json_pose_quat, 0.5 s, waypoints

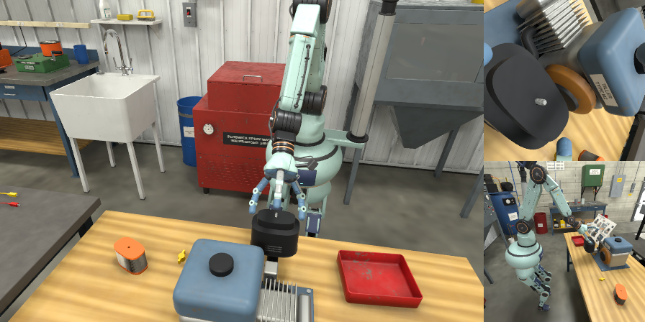R 531 -3 240, 77 10 -63, 43 -82 39, 134, tips 0 -75 147, 65 37 147, -65 37 147. Base. Camera 1132 89 740, -82 -26 -51, -30 95 1
{"arm": {"position": [0.531, -0.003, 0.240], "rotation": [0.084, 0.855, 0.291, 0.420], "gripper": 0.134, "thumb": [0.000, -0.075, 0.147], "index": [0.065, 0.037, 0.147], "middle": [-0.065, 0.037, 0.147]}, "base": [0.000, 0.000, 0.000]}

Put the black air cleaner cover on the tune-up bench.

{"arm": {"position": [0.534, -0.002, 0.227], "rotation": [0.087, 0.856, 0.288, 0.420], "index": [0.065, 0.038, 0.147], "middle": [-0.064, 0.037, 0.147]}}
